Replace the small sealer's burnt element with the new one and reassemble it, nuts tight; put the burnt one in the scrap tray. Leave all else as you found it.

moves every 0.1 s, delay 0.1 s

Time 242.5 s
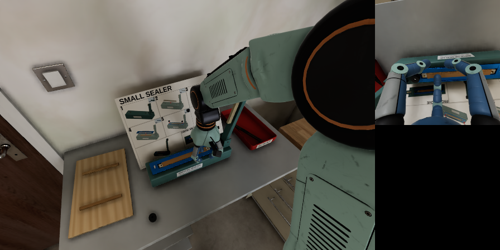C545 R512632344503600496402504518028t500478645i519511644m481511644e535516283

R483502483500483501500t500492503i508505504m492505504
R484502483500483501500
R484502483500482501500i510506504
R484503483499482501500t500498501
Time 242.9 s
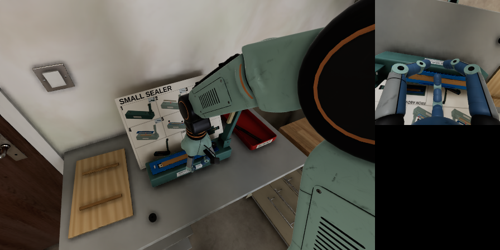C545 R505632337503600498400503495029t500476646i519511645m481511645e534515279

R483503483499483501500
R483503483500483501500
R483503483500483501500
R483503483500483501500
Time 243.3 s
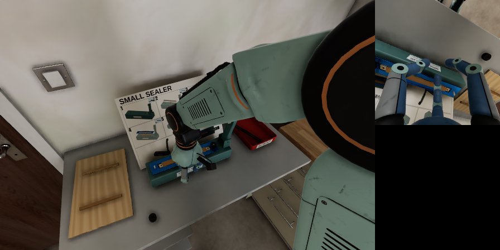C545 R497634329503600498406502465036t500474647i523513646m478513646e533514277

R483503483500482501500
R483503482500482501500
R484503483500483501500
R483503483499483501500
